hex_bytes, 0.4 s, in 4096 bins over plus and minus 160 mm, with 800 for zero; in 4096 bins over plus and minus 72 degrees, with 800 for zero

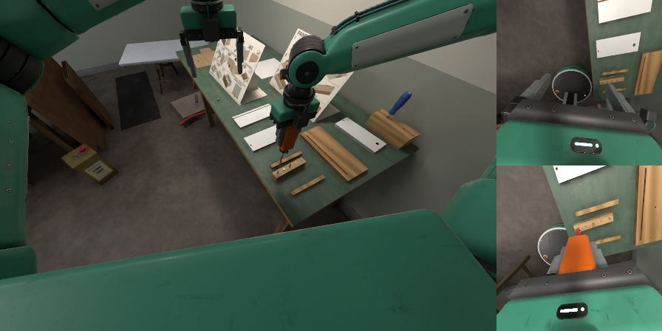R 115 361 347, 0 100 1, 92 -1 39, 42. L -83 218 456, 0 100 0, 99 0 16, 110. Base. Head -9 55. Camera 581, 0 83 56, 100 0 0

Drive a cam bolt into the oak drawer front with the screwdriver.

7C77D4853800800800B4E800800800800800800000800800800800800
